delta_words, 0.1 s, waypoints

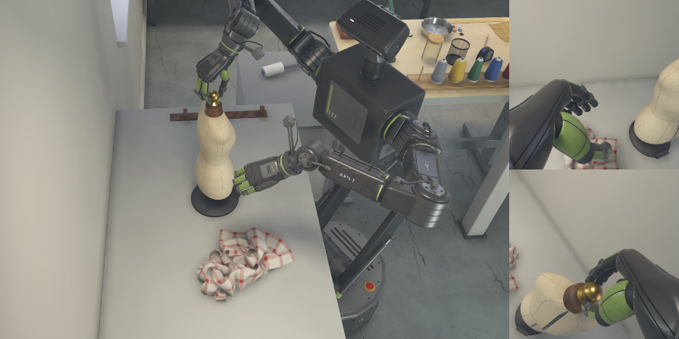R -68 1046 1207, 1 100 -1, -85 0 -53, 23, tips 14 27 124, 24 64 125, 7 66 125, -9 40 62, -21 40 55. L 43 1154 1009, -20 85 48, 93 1 37, 59, tips 15 -9 124, 21 -84 126, 4 -84 126, -13 -84 121, -28 -86 109. Base. Camera 1509, 3 75 67, 100 -4 0

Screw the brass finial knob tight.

R right 2 near 1 cw 38 close 14t503516496i499491498m500492497r499500497l500500498 L right 0 cw 1 open 1t500501501i500500500m500500500r500501500 B500500500
